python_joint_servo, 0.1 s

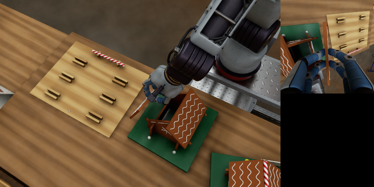R joints 15 5 128 -29 46 105, 655 -188 176, -2 -36 -93, -16 -92 36, 1, tips 18 -9 146, 18 7 146, -18 9 146, -18 -8 146. Torso joints 384. Base. Camera 1021 -18 878, -42 -26 -87, -50 87 -1
arm.servo_j([0.257, 0.090, 2.229, -0.513, 0.812, 1.837])
arm.gripper.move(0.001)
arm.move_thumb(0.018, -0.009, 0.146)
arm.move_index(0.018, 0.007, 0.146)
arm.move_middle(-0.018, 0.009, 0.146)
arm.move_ring(-0.018, -0.008, 0.146)
torso.move(0.384)
base.move(0.000, 0.000, 0.000)

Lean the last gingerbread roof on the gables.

arm.servo_j([0.162, 0.052, 2.272, -0.536, 0.850, 1.826])
arm.gripper.move(0.000)
arm.move_thumb(0.018, 0.012, 0.134)
arm.move_index(0.018, -0.024, 0.128)
arm.move_middle(-0.018, -0.020, 0.127)
arm.move_ring(-0.018, 0.022, 0.128)
